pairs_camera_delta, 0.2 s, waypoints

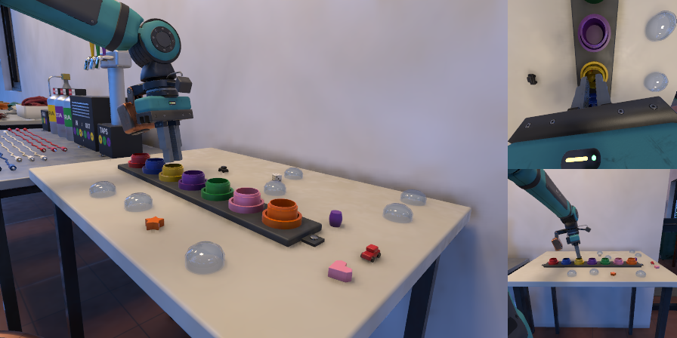R -171 -28 649, 13 98 14, -54 19 -82, 14. Camera 191, 4 -97 -23

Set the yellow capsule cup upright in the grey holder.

position x=-1 y=+0 z=-1 rotation rx=-1.1 ry=+0.1 rz=-0.6 grip=+24
